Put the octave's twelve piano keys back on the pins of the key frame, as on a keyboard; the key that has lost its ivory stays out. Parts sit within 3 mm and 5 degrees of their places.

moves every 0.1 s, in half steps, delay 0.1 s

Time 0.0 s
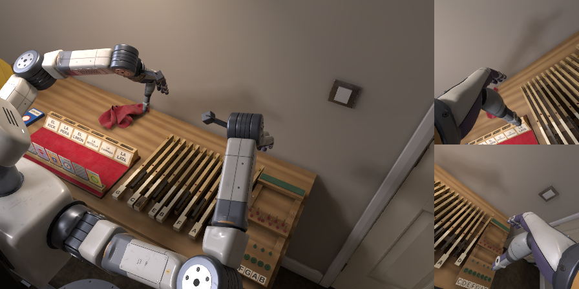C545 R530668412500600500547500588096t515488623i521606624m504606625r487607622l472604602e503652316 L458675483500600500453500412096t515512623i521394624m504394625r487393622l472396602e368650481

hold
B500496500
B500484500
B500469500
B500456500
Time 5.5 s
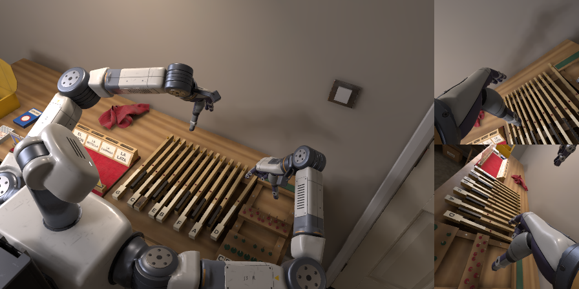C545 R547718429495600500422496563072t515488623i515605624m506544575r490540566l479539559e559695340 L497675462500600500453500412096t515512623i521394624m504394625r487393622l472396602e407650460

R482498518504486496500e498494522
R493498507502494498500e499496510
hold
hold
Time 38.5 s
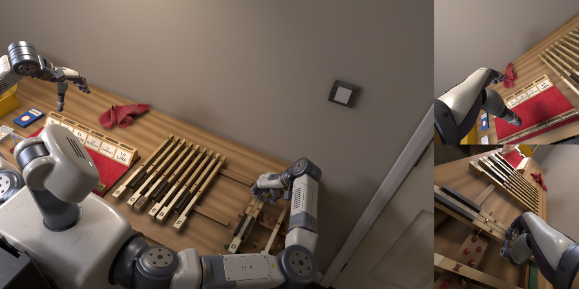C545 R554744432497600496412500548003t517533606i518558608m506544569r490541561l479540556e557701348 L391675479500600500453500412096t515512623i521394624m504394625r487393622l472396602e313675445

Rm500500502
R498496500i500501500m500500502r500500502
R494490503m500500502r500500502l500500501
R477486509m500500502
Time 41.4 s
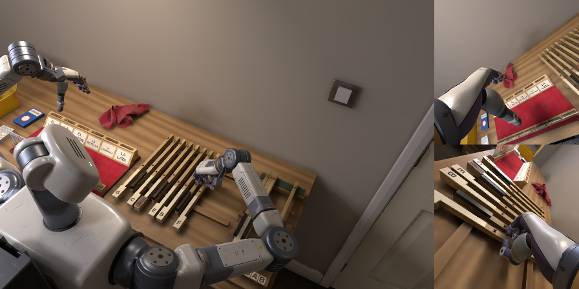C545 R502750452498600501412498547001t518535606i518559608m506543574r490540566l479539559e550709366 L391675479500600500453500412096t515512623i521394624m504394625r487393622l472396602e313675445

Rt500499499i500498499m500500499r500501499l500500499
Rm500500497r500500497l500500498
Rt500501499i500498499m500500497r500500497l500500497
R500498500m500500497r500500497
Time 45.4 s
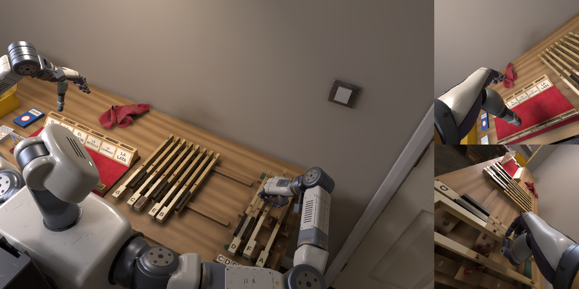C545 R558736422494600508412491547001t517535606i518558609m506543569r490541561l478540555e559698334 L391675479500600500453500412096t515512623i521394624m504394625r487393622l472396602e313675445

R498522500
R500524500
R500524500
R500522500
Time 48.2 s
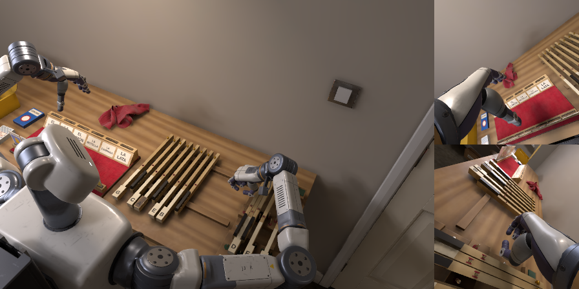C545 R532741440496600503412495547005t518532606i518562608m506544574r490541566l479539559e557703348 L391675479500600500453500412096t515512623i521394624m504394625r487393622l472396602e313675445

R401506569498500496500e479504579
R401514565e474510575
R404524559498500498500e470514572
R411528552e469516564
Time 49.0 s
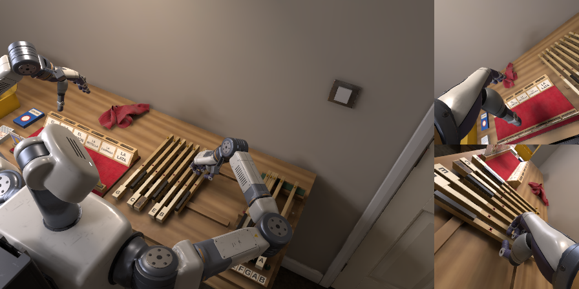C545 R499747461499600500412499547005t518533606i518562608m506544574r490541566l479539559e547706375 L391675480500600500453500412096t515512623i521394624m504394625r487393622l472396602e313675445

hold
hold
R502508498
R502514498
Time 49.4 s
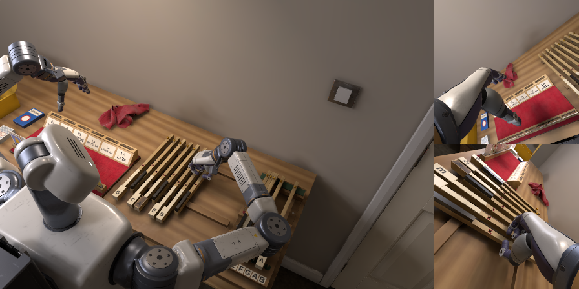C545 R499748461498600501412498547005t518532606i518562608m506544574r490541566l479539559e547707375 L391675479500600500453500412096t515512623i521394624m504394625r487393622l472396602e313675445

R502516498
R500512500
hold
hold
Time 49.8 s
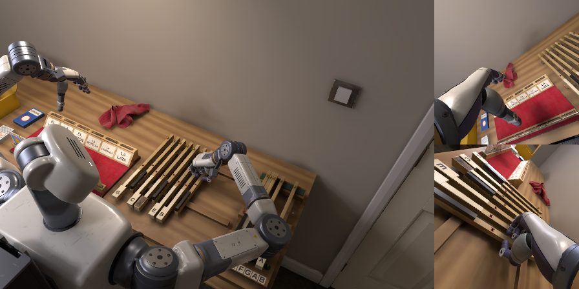C545 R499750461498600501412498547005t518532606i518562608m506544574r490541566l479539559e547708375 L391675479500600500453500412096t515512623i521394624m504394625r487393622l472396602e313675445

hold
Rt500505500i501496500
hold
Ri501495500
Rt500497500i499500500
Rt500499499i500498499m500500498r500500499l500500499
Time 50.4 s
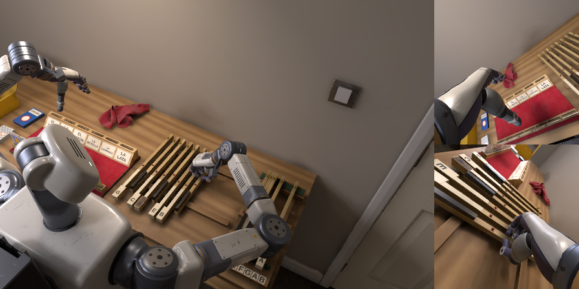C545 R499750461498600501412498547001t518536607i519559608m506544574r490541566l479539559e547708375 L391675479500600500453500412096t515512623i521394624m504394625r487393622l472396602e313675445

Ri500499499m500500497r500500497l500500498
R500498500t500501499i500498499m500500497l500500497
R500496500t500502500m500500497r500500497
R500484500m500500497l500501498
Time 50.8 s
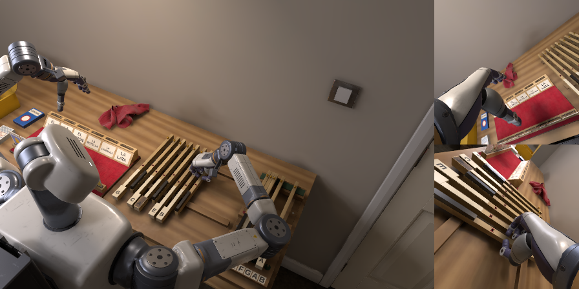C545 R499750461498600501412498547001t518534606i518558607m506544571r490541563l479539557e547708375 L391675479500600500453500412096t515512623i521394624m504394625r487393622l472396602e313675445

R502464500
R500446500t500502499
R500438500r499501499
R500448500
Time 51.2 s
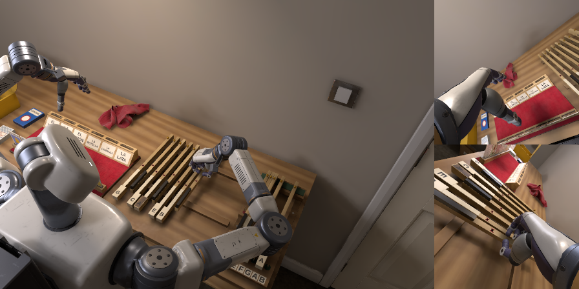C545 R499743461498600501412498548001t518534607i518558607m506544569r490541562l479540556e547706375 L391675479500600500453500412096t515512623i521394624m504394625r487393622l472396602e313675445

R500472500
hold
hold
R513496492
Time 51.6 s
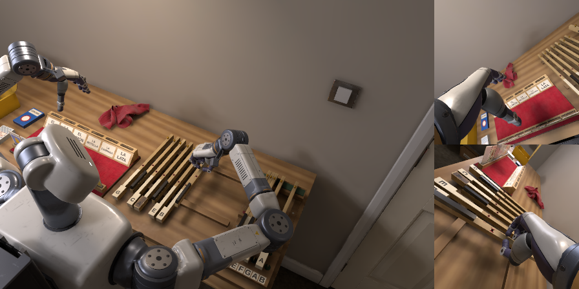C545 R499738461498600501412498547001t518534607i518558607m506544569r490541561l478540555e547703376 L391675479500600500453500412096t515512623i521394624m504394625r487393622l472396602e313675445

R532490482
R561480467500500498500e524484459
R581476455498500496500e528478449
R599480447498500496500e530478440
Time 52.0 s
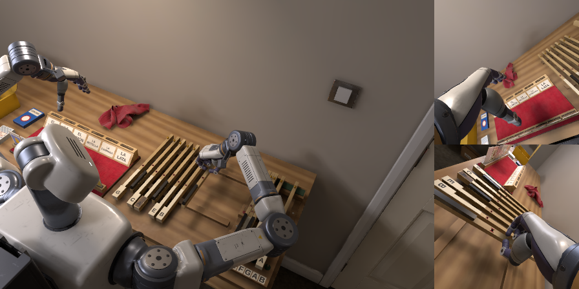C545 R507735457499600501412499547001t518534607i518558607m506544569r490541561l478540555e550702372 L391675480500600500453500412096t515512623i521394624m504394625r487393622l472396602e313675445

R602488444498500496500
R604494444498500496500
R604498444497500494500
R606500444
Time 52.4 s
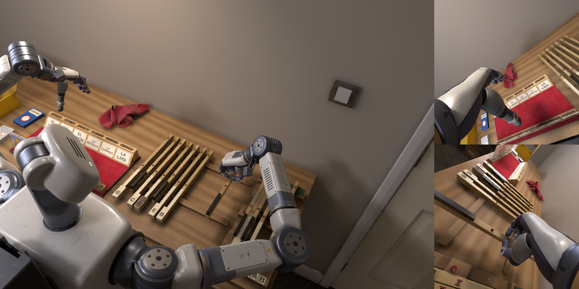C545 R528733446502600499412502548001t518534607i518558607m506544569r490541561l478540555e555699360 L391675479500600500453500412096t515512623i521394624m504394625r487393622l472396602e313675445

R604500444498500496500
R604500442e511486453
R602500444e509482459
R595502449
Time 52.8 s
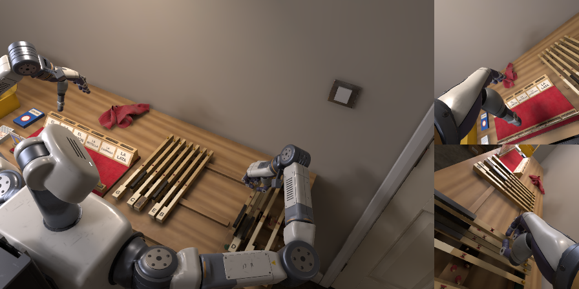C545 R549733434504600498412504548001t518534607i518558607m506544569r490541561l478540555e558697349 L391675479500600500453500412096t515512623i521394624m504394625r487393622l472396602e313675445

R578508457
R551512472
R527512487
R510508497
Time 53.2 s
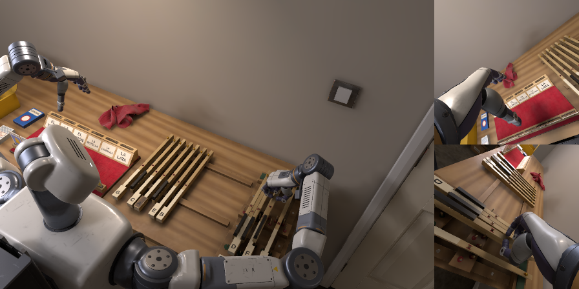C545 R563735427504600498412504548001t518534607i518558607m506544569r490541561l478540555e559696344 L391675479500600500453500412096t515512623i521394624m504394625r487393622l472396602e313675445

R502504500500500498500
hold
hold
hold
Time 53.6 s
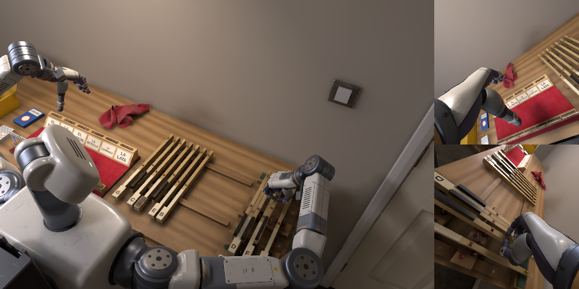C545 R564736427505600498412505548001t518534607i518558607m506544569r490541561l478540555e559696344 L391675479500600500453500412096t515512623i521394624m504394625r487393622l472396602e313675445

R498506500502500500500
R498512500
R500518498502500498500
R500522500
R500524500
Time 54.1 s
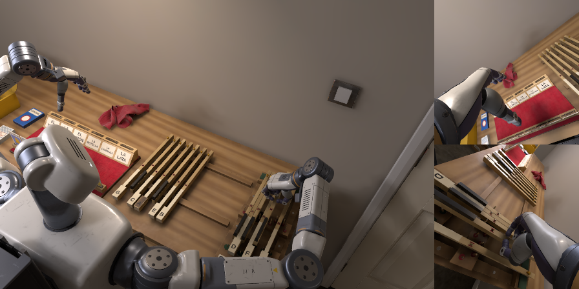C545 R563738427505600499412505548001t518534607i518558607m506544569r490541561l478540555e559697343 L391675479500600500453500412096t515512623i521394624m504394625r487393622l472396602e313675445

R498524500
R500522500498500502500
R500518502
R500510502498500502500
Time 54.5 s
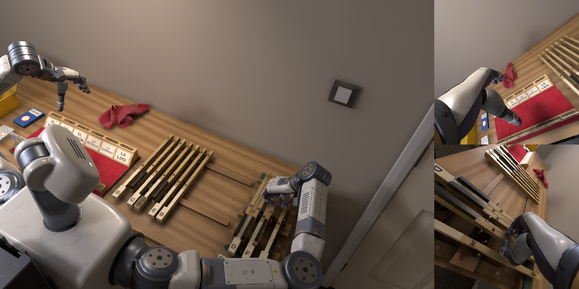C545 R563743427505600499412505548001t518535607i518558607m506544569r490541561l478540555e559699343 L391675479500600500453500412096t515512623i521394624m504394625r487393622l472396602e313675445

hold
R500500500
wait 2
Rt500501499i500499500
Rt499500500i500499500
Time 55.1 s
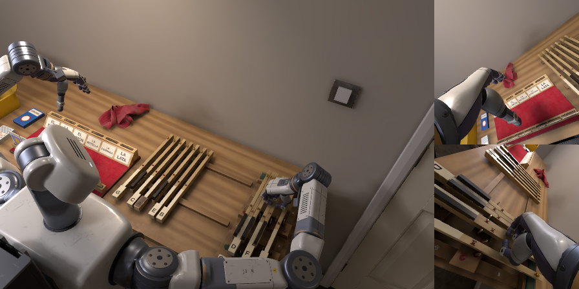C545 R563744427504600498412505548001t518535607i518558607m506544569r490541561l478540555e558699344 L391675479500600500453500412096t515512623i521394624m504394625r487393622l472396602e313675445

Rt500498500i500502500
Rt500497500
Rt500498500i499503500m500500502r500500502l500500502
hold
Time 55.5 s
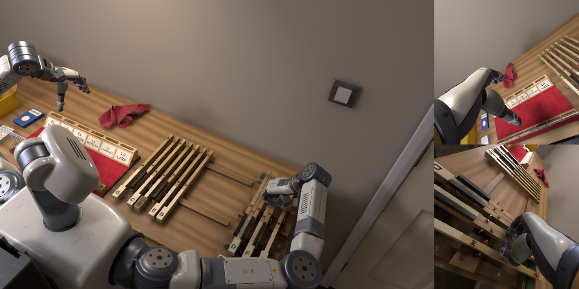C545 R563744427504600498412505548003t517533606i518559607m506544569r490541561l478540555e558699344 L391675479500600500453500412096t515512623i521394624m504394625r487393622l472396602e313675445

R498496500i500502500m500499503r500500502
R494490503m500499503r500500502l500500501
R477486511m500500502r500500502l500500501
R448486522500500502500m500501502
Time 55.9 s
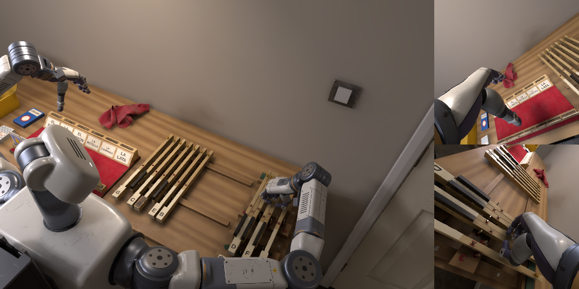C545 R563743427504600498412505548005t517532606i518562607m506543572r490541564l478540557e558699344 L391675479500600500453500412096t515512623i521394624m504394625r487393622l472396602e313675445

R419490533r500499501l501500501
R402496541500500502500r500499501e496504519
R394500544502500504500l501499501e495506527
R392500544e494508533
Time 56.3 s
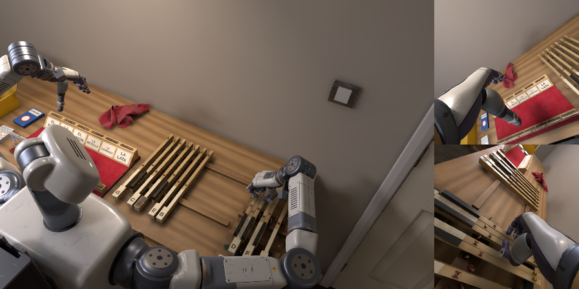C545 R549741433503600498412504548006t517532606i518562608m506544574r490540565l478540559e558700346 L391675479500600500453500412096t515512623i521394624m504394625r487393622l472396602e313675445

R390502544502500504500e492510537
R390500544502500504500e491510541
R390500544502500504500e487510548
R388500545502498504500e484512554
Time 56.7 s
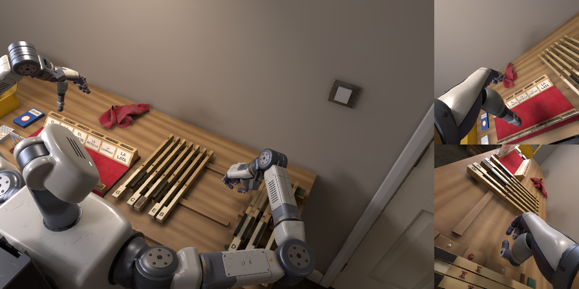C545 R527741442501600499412501548006t517532606i518562608m506544574r490540566l479539559e556701353 L391675479500600500453500412096t515512623i521394624m504394625r487393622l472396602e313675445

R390504546502498504500e480514557
R395514548502500504500e475516563
R403524549e471518564
R411528548e469518562
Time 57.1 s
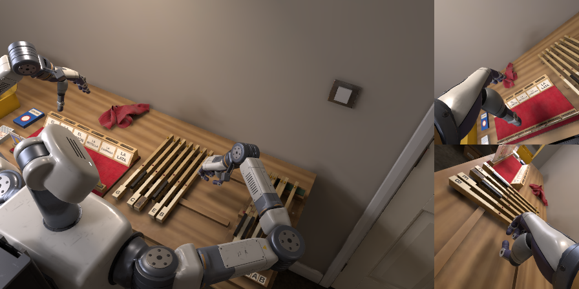C545 R505742451499600501412499547006t517532606i518562608m506544574r490540566l479539559e552704365 L391675479500600500453500412096t515512623i521394624m504394625r487393622l472396602e313675445

R428526538
R453516525
R475510513
R491504505
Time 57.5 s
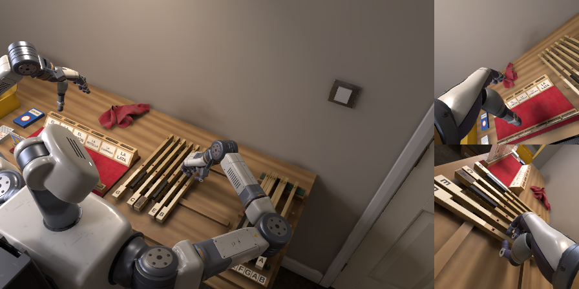C545 R490747458498600501412498547006t517532606i518562608m506544574r490540566l479539559e547707375 L391675480500600500453500412096t515512623i521394624m504394625r487393622l472396602e313675445

hold
hold
R500508500
R500516498
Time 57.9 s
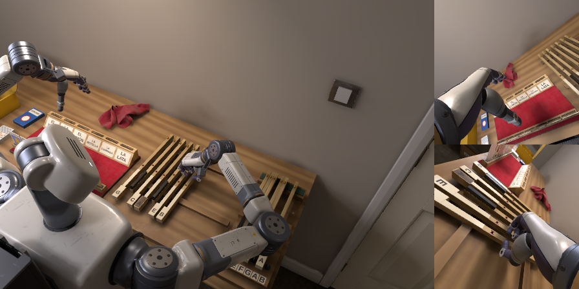C545 R489748459498600501412498547006t517532606i518562608m506544574r490540566l479539559e546707376 L391675479500600500453500412096t515512623i521394624m504394625r487393622l472396602e313675445

R502516498
R502510500
hold
R498502500
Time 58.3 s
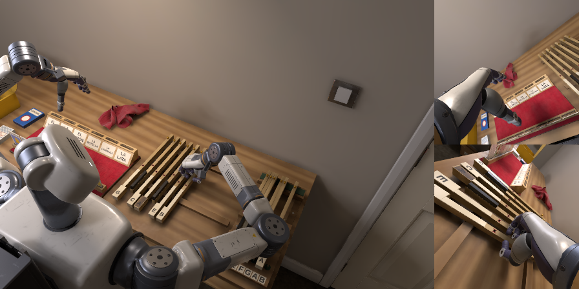C545 R489750459498600501412498547006t517532606i518562608m506544574r490540566l479539559e546708376 L391675479500600500453500412096t515512623i521394624m504394625r487393622l472396602e313675445

hold
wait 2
Rt500505500i500496500
hold
Ri500495500
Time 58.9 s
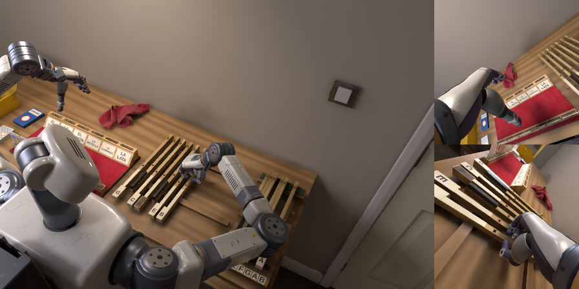C545 R489750459498600501412498547004t517533606i518561608m506544574r490540566l479539559e546709376 L391675479500600500453500412096t515512623i521394624m504394625r487393622l472396602e313675445

Rt500497500i500498500
Rt500499499i500498499m500500499r500500499
Rm500500497r500500498l500500498
Rt500502499i500498499r500500497
